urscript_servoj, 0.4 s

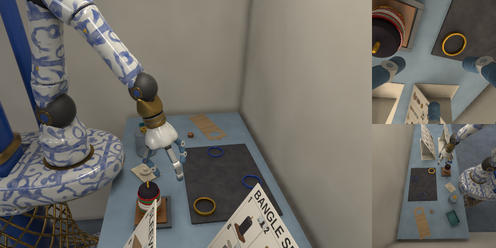R joints 20 5 -4 135 0 24 -15, 401 -151 178, 25 -12 -96, 95 -14 27, 80, tips 0 -48 146, 41 24 147, -41 24 147. Torso joints 532. Base. Camera 395 -754 673, 7 86 -50, 100 -9 -2
servoj([0.3416, 0.0955, -0.0732, 2.3505, 0.0020, 0.4146, -0.2565])
rq_move(112)
set_thumb([0.000, -0.048, 0.146])
set_index([0.041, 0.024, 0.147])
set_middle([-0.041, 0.024, 0.147])
set_torso([0.532])
set_base([0.000, 0.000, 0.0000])

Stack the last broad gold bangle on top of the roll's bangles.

servoj([0.3436, 0.3293, -0.0177, 2.1776, 0.0011, 0.3646, -0.4083])
rq_move(107)
set_thumb([0.000, -0.049, 0.146])
set_index([0.043, 0.025, 0.147])
set_middle([-0.043, 0.025, 0.147])
set_base([0.000, 0.000, -0.0002])
